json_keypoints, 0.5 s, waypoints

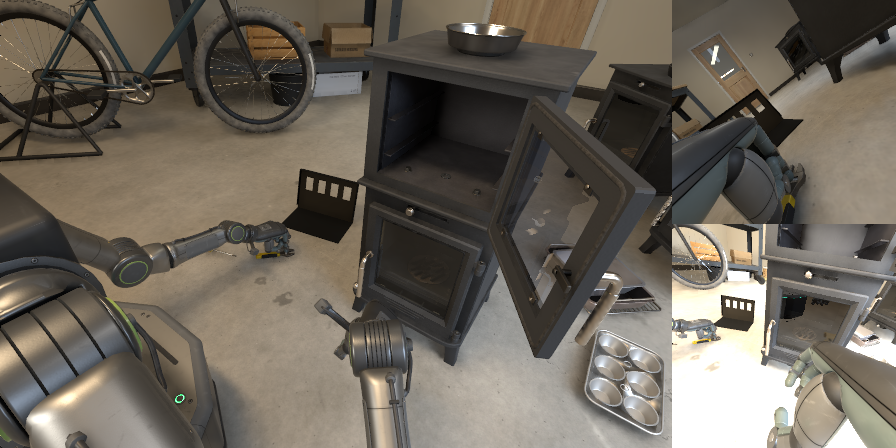R 458 -349 297, 0 42 -91, 100 0 0, 19, tips 20 30 128, 20 82 130, 7 52 88, -12 47 79, -26 46 71. L 812 174 23, 37 -10 -92, -89 23 -38, 0, tips 25 -53 96, 21 -56 148, 7 -52 89, -12 -48 79, -27 -46 71. Camera 55 -580 921, 66 46 -59, 59 -81 3
{"right": {"points": [457.8, -399.9, 405.4, 438.4, -349.4, 296.5, 477.5, -349.3, 296.6], "thumb": [19.9, 29.7, 127.9], "index": [20.3, 81.6, 129.7], "middle": [7.2, 51.7, 88.2], "ring": [-11.7, 47.5, 78.7], "little": [-25.7, 46.5, 71.3]}, "left": {"points": [767.5, 185.2, 134.0, 802.7, 175.9, 19.2, 820.6, 171.2, 26.8], "thumb": [25.2, -52.7, 95.6], "index": [20.6, -56.0, 147.9], "middle": [7.1, -51.5, 88.7], "ring": [-11.8, -47.9, 78.6], "little": [-26.7, -46.1, 71.2]}}

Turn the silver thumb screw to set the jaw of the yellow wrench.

{"right": {"points": [457.9, -399.9, 405.4, 438.6, -349.4, 296.5, 477.4, -349.3, 296.6], "thumb": [19.9, 29.6, 127.6], "index": [19.9, 81.7, 129.6], "middle": [7.2, 51.8, 87.7], "ring": [-11.8, 47.6, 78.0], "little": [-25.2, 47.2, 71.0]}, "left": {"points": [767.6, 185.1, 142.1, 802.6, 175.8, 27.2, 820.5, 171.1, 34.8], "thumb": [25.6, -52.5, 96.1], "index": [20.3, -56.7, 148.4], "middle": [7.1, -51.5, 88.6], "ring": [-11.8, -47.9, 78.5], "little": [-26.3, -46.1, 71.8]}}
